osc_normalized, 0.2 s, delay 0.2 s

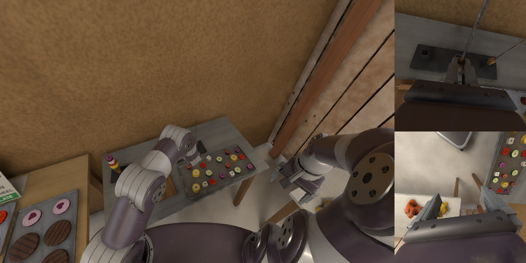R 248 -307 385, 0 0 -100, 76 65 0, 94. L 592 97 141, 70 33 -64, 42 -91 -1, 15. Base. Camera 21 -1 910, 68 1 -73, 1 -100 0

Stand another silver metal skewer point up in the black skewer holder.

[0.000, 0.002, 0.001, 0.000, 0.000, 0.000, -1.00, 0.063, 0.035, -0.057, 0.000, 0.000, 0.000, 0.89, 0.000, 0.000, 0.000]
